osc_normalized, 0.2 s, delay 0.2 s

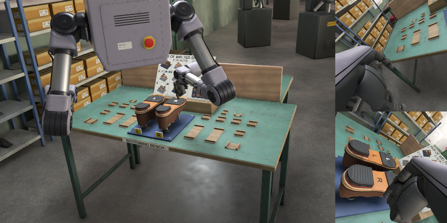R 307 -289 220, 16 0 -99, 97 19 16, 0, tips 21 44 80, 20 46 124, 5 44 74, -11 40 66, -27 37 60. L 306 289 220, 16 0 -99, -97 18 -15, 52, tips 14 -1 124, 25 -92 126, 5 -44 74, -11 -40 66, -27 -38 59. Base. Camera -1207 227 837, 88 -26 -40, -31 -95 -7

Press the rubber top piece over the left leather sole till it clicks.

done
